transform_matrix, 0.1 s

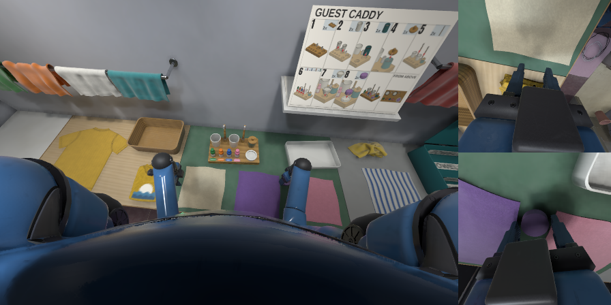R 397 -315 23, 0 0 -100, 43 -91 0, 64. L 328 284 126, 0 -1 -100, -100 0 0, 41. Base. Camera 95 5 901, 47 3 -88, 7 -100 0
right matrix: 0.905 0.425 -0.003 0.397 0.425 -0.905 -0.002 -0.315 -0.004 0.001 -1.000 0.023; gripper: 0.064
left matrix: 0.000 -1.000 -0.003 0.328 -1.000 0.000 -0.005 0.284 0.005 0.003 -1.000 0.126; gripper: 0.041
base: 0.000 0.000 0.000

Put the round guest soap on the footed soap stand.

right matrix: 0.905 0.425 -0.003 0.397 0.425 -0.905 -0.002 -0.315 -0.003 0.001 -1.000 0.023; gripper: 0.062
